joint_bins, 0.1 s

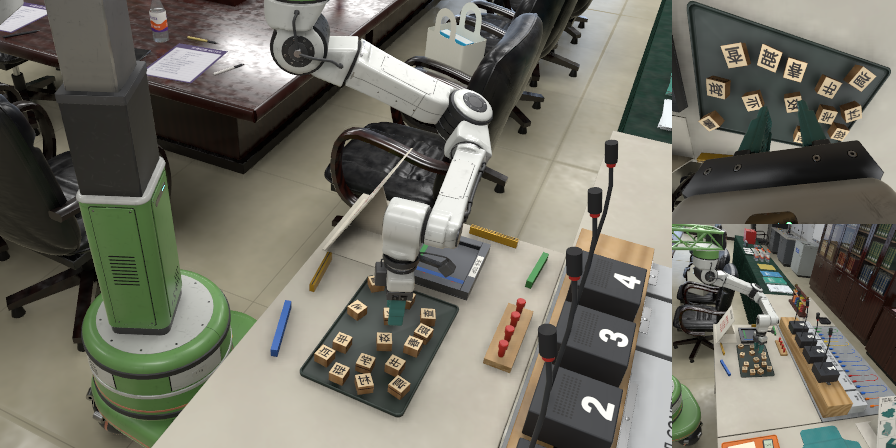R joints 1 69 103 104 -67 -84 71, 540 -341 91, 0 0 -100, 1 -100 0, 39. Torso joints 484. Base. Camera 429 -1313 1042, -1 80 -61, 100 3 3

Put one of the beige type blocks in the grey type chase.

130 126 129 125 130 129 127 105 128 128 128 128
